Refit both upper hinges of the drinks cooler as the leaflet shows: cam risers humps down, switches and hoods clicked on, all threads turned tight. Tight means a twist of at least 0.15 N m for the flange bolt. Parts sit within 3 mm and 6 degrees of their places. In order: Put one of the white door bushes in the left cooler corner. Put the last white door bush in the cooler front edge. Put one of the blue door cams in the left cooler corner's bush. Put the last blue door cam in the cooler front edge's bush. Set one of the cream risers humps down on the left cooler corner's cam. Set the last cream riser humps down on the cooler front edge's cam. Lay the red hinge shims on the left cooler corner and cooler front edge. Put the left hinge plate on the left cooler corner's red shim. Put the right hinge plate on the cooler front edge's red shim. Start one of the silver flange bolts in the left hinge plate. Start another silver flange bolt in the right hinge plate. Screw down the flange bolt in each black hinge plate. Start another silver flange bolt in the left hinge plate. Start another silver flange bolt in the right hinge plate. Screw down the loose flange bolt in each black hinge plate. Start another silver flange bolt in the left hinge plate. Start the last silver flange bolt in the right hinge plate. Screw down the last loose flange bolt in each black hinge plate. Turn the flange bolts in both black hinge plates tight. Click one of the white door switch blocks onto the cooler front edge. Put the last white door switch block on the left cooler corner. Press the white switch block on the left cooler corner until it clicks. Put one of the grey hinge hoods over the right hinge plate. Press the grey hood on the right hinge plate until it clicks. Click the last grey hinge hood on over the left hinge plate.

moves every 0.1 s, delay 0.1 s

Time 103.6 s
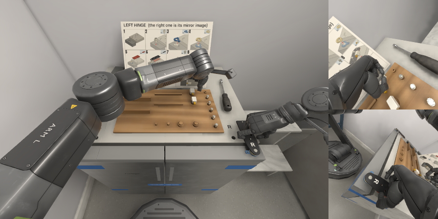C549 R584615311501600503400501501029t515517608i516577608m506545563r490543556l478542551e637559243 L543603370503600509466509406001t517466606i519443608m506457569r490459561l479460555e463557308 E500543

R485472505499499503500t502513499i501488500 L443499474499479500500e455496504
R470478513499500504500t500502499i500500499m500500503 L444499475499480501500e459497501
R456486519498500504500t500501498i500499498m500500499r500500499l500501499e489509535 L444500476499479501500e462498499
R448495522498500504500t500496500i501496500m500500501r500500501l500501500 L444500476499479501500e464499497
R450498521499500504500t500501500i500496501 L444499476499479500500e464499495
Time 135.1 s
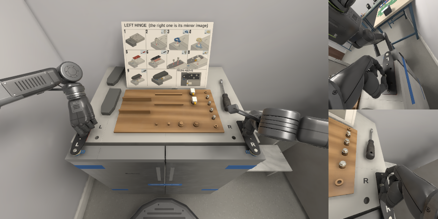C549 R583615320503600503564496577000t517535605i522555608m506545562r489543556l478542551e633552260 L426615320501600495476505597000t517465606i519445608m506455563r490457557l478458551e386550284 E500543

R497501498500534499500 L499500498500534500500
R497501499500514499500 L499500499
hold
hold
R498500499t504507497 L499499499t501493497r500500499
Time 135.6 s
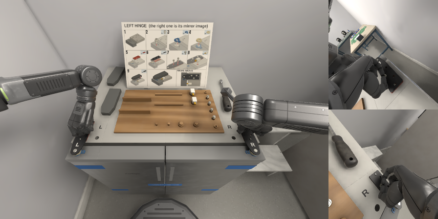C549 R583615319505600501594495533000t517535606i522555608m506545562r489543556l478542551e624553275 L426615320499600495528505596000t517465606i519445608m506455563r490457557l478458551e391548289 E500543

R498499500500496501500t502503499i499495497 L499498499500496500500t500497499i501504498
R498499500500476501500t500499500i500501500 L500498500500477500500t500501500i500499500r500500501
R498499500501455501500 L500498500500455500500r500500501e488502489
R499499499501442501500t500498500i501502500 L500499501501442500500t500502500i499498500
R499499499500439501500t500497500i501502500 L500499501501440500500t500503500i499497500
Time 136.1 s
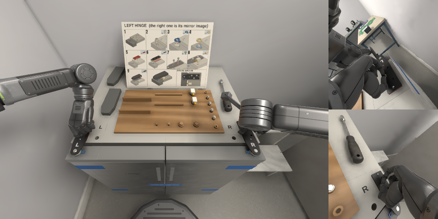C549 R583615320504600502574496567001t518534606i522556608m506545562r489543556l478542551e632552262 L426615320500600495488505599002t517466606i519444608m506455563r490457557l478458551e387549284 E500543

R499499499501442501500t500495500i500506500m500499502r500499501l500499501 L500499500500443499500t500504500i499496500e474503469
R499498500501446501500t500498500i500506500 L499499500500447499500t500502500i499495500m500500501l500500501
R499498500501451501500i499505500m500499504r500498502 L499499501500452500500t501500500m500501505r500502503l501502503
R499498501501456501500t500501501i498502500m500500506r500499504l502498503 L499499500500457500500m500500506r500501503l501503504
R499498501501460502500i497500500m500500506l501499505 L499499500500461499500m500500506r500503504l500501504
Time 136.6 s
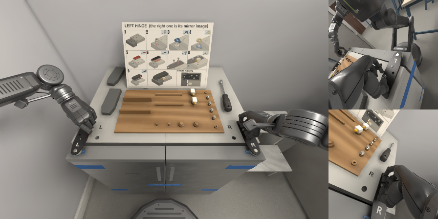C548 R583615320501600503491498600007t518531606i522563608m506544565r490541557l477541552e639553238 L426615321503600497414505550007t517469606i518438608m506456566r490458559l478459553e375551268 E500543

R500498501501462502500m500500506r500499507l501499503 L499499500501463500500m500500506r500501506l500500502e483499465
R500499500501463501500i498500500m500500505l500500502 L499500500501463500500i500500499m500501504l500500502
R500499500501464501500i498500500r500499504l501500502 L500499500501464500500m500501504
R499499500501463500500r500500502 L499499500500463500500t500500501m500500502r500500502l500500502
R499499501500460500500 L499499500500461500500r500500501
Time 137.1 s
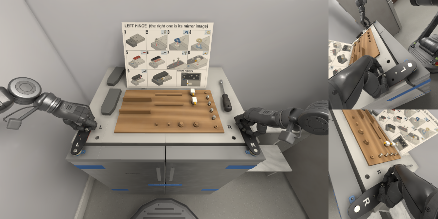C548 R582615321498600502438497578007t518531606i519563608m506544573r490540565l478539556e640553237 L425615321504600500400504494007t517468606i518437608m506456573r490460565l478460557e369551255 E500543

R498499500500456501500l500500502e496495529 L498500499500458500500m500500501l501500502
R497499500500456501500 L499500499500457500500
R498498500501460501500l500500502 L500499499500460499500
R498499499500463500500 L500499499500464499500l500501501
R499499499500464500500 L499499499500464500500
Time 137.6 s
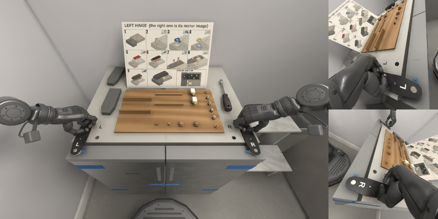C549 R582615320496600500401496512007t518531607i518563608m506544574r490540566l478539559e636552253 L425615321503600503432504427007t517468607i518437608m506457574r490460566l479460559e365553238 E500543

R499500500500464500500 L499500499500464500500
R499501500500464500500e485498534 L499500500500463500500
R499501499500463500500t500501500i500498500 L499500500500463500500t500499500i500501500
R499500499500459500500t500505500i501494500 L499500500500459501500t500495499i501505500
R500500499500453500500e477499537 L500500499500453501500
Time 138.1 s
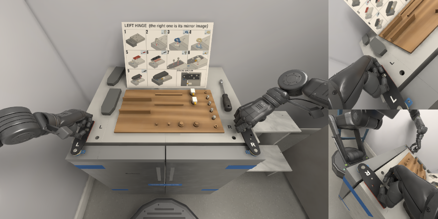C549 R581615320496600498413495451006t518532606i518562608m506544574r490540566l478539559e629552269 L424615321501600504487504401006t518468607i518437608m506457574r490460566l478461560e365553241 E500543

R499501499500448500500t500501500i501494500 L500500500501446501500t500496500i500505500
R499501498500443499500t500498499i501494499e473496535 L500500500501442500500i499500500
R499500497500441499500i500494499 L500500499500440500500t500502500i500501500
R500500498500440499500t499502499i500498498e478494524 L500499498499439501500t501500498i501503498m500500498r500500499l500499499e533503565
R500500499500454499500t500508497i500496497m500500497r500500497l501500498 L501499498499454502500m500500497r500500497l501499498
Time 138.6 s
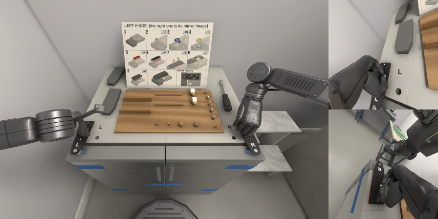C549 R581615319499600495488495401002t518531606i519554608m506544574r490540566l478539559e617550285 L424615320498600504573504432002t517465606i518441608m506457574r490460566l478461560e376554270 E500543

R500500500500485499500t501510496i502493495 L501499499499485502500t501497498i501504498m500500497l501500497
R500499500500519500500m500500497l501500497 L500500499499518500500m500500497r500500497l500500497
R500500500501545500500t501508497i502490495m500500497r500500497l501500497e514504486 L499500500499544499500t501497500r500499498
R501500500501557499500i501490494m500500497 L499500500499557500500i500504499m500500498r500499498l500499499
R502500500500562499500m500500497r500500497l500500498 L499500500500561500500t500497500m500500498r500499498l500499499
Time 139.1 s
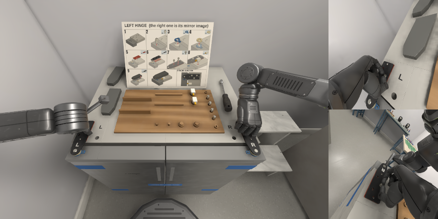C549 R581615319499600495488495401000t518535606i521555608m506544570r490540563l479539556e617550284 L424615320497600503573504432000t518465605i519443607m506457570r490460562l478461556e374553267 E500543

R502500500500560500500t501509496m500500497r500501497l500500498e528502463 L500500500501558500500t500496499i501505499m500500498l501499499
R502501499500553500500 L500500500501552499500t500495498i501505498m500499498r500499498l500500498
R502501499500546501500t503509495m500500497r500501497l500501498 L501500499500546499500t500494498i501506498m500499498l500500498
R502501499500542501500 L501501499500542499500t500494497i501507497m500499498r500499498
R502501498500541500500 L501501499500540499500
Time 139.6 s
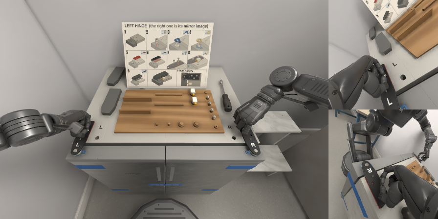C549 R581615321496600498410495457000t516534606i525553608m507544565r490541558l478540553e631552265 L425615321500600503481503402000t518464606i519444607m506456567r490458559l478460554e365553239 E500543

R501501498500538500500t504509495i496491495m500501498r500501499l500501498 L501500499501537499500t500493496i501508496m500500498r499499498l500499499
R501501497500538500500 L501500499500536499500
R501501497500538500500 L500501499500537499500t501492496i502509495m500500498r500499498l500499498
R501501496500539500500t505510494i495491494r500501499l500501500 L500500499500538500500
R501501497501539500500 L501500499500539499500
